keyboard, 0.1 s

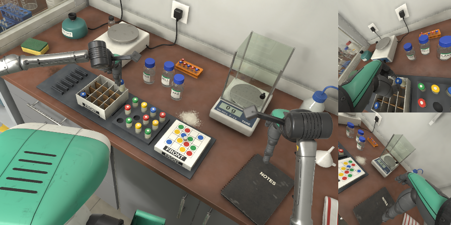R 307 586 429, 1 100 0, 30 0 95, 96, tips 15 -12 123, 21 106 124, 4 106 125, -13 107 122, -28 104 102. L -120 704 748, 11 99 1, 2 1 -100, 6, tips 15 -32 124, 15 -61 125, 7 -45 64, -10 -42 57, -22 -42 52. Base. Camera 1724, 6 76 65, 100 -8 0

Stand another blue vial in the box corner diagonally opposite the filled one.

L> a1 f2 w1 q1 x6
